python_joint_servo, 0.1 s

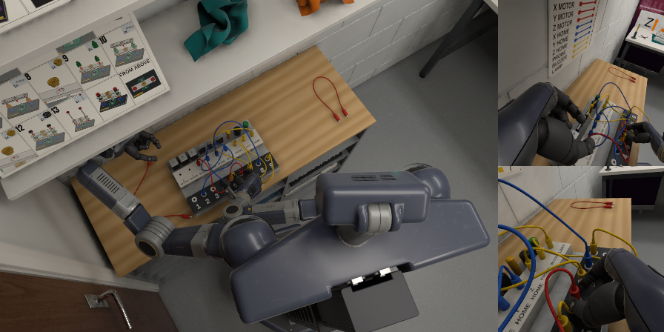R joints -63 33 -20 50 -41 -103 166, 390 140 57, 67 15 -73, 25 -97 3, 1, tips 20 35 124, 16 57 125, 7 45 62, -10 43 56, -22 42 51. L joints 60 62 -31 55 90 -115 -22, 452 390 309, -36 -62 -70, -86 50 0, 12, tips 15 -28 125, 15 -66 125, 7 -43 74, -10 -40 66, -22 -39 59. Torso joints 638. Base. Camera -40 253 1444, 31 -10 -95, -29 -96 1
right.servo_j([-1.096, 0.584, -0.349, 0.873, -0.708, -1.805, 2.890])
right.gripper.move(0.001)
right.move_thumb(0.020, 0.035, 0.124)
right.move_index(0.016, 0.057, 0.125)
right.move_middle(0.007, 0.045, 0.062)
right.move_ring(-0.010, 0.043, 0.056)
right.move_little(-0.022, 0.042, 0.051)
left.servo_j([1.051, 1.078, -0.536, 0.964, 1.573, -2.012, -0.380])
left.gripper.move(0.012)
left.move_thumb(0.015, -0.028, 0.125)
left.move_index(0.015, -0.066, 0.125)
left.move_middle(0.007, -0.043, 0.074)
left.move_ring(-0.010, -0.040, 0.066)
left.move_little(-0.022, -0.039, 0.059)
torso.move(0.638)
base.move(0.000, 0.000, 0.000)

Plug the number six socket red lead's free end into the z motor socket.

right.servo_j([-1.096, 0.586, -0.347, 0.864, -0.702, -1.802, 2.889])
right.gripper.move(0.000)
right.move_thumb(0.018, 0.059, 0.114)
right.move_index(0.021, 0.033, 0.114)
right.move_middle(0.007, 0.045, 0.063)
right.move_ring(-0.010, 0.044, 0.055)
right.move_little(-0.021, 0.042, 0.051)
left.servo_j([1.051, 1.079, -0.536, 0.964, 1.574, -2.012, -0.379])
left.move_thumb(0.014, -0.028, 0.125)
left.move_little(-0.021, -0.039, 0.059)
